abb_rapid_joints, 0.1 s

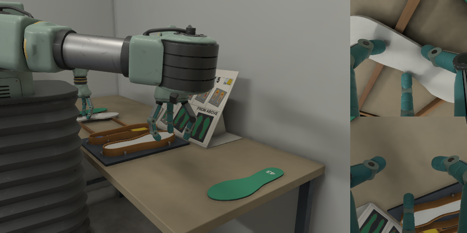R joints 81 49 -80 121 -134 119 87, 420 -219 930, -1 -1 -100, -56 83 0, 70, tips 0 -43 146, 37 22 146, -37 21 147. L joints 59 85 -77 108 -124 90 62, 347 496 836, -3 -1 -100, 43 90 -2, 55, tips 0 28 147, 37 -22 146, -29 -21 148. Torso joints 354. Base. Camera 42 -866 1176, 50 83 -26, 86 -52 -1
T_ROB_R: MoveAbsJ [80.6,48.6,-79.5,120.7,-133.8,118.8,87.4], vmax, fine, tool0;
T_ROB_R: g_MoveTo 69.8;
T_ROB_R: Set_thumb [0.0,-42.8,146.4];
T_ROB_R: Set_index [37.2,21.7,146.5];
T_ROB_R: Set_middle [-37.1,21.5,146.9];
T_ROB_L: MoveAbsJ [59.4,85.0,-76.9,108.3,-123.8,90.2,61.6], vmax, fine, tool0;
T_ROB_L: g_MoveTo 55.0;
T_ROB_L: Set_thumb [0.0,28.0,147.2];
T_ROB_L: Set_index [37.4,-21.6,146.5];
T_ROB_L: Set_middle [-28.8,-20.6,148.3];
Set_torso [353.8];
Set_base [0.0,0.0,0.0];

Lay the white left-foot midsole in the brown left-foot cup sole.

T_ROB_R: g_MoveTo 69.6;
T_ROB_R: Set_thumb [0.0,-43.0,146.4];
T_ROB_R: Set_index [37.3,21.9,146.5];
T_ROB_R: Set_middle [-37.1,21.6,146.8];
T_ROB_L: MoveAbsJ [59.5,85.0,-76.9,108.3,-124.0,90.7,61.3], vmax, fine, tool0;
T_ROB_L: g_MoveTo 40.3;
T_ROB_L: Set_thumb [0.0,21.5,144.0];
T_ROB_L: Set_index [37.3,-21.4,146.5];
T_ROB_L: Set_middle [-23.4,-13.2,147.3];
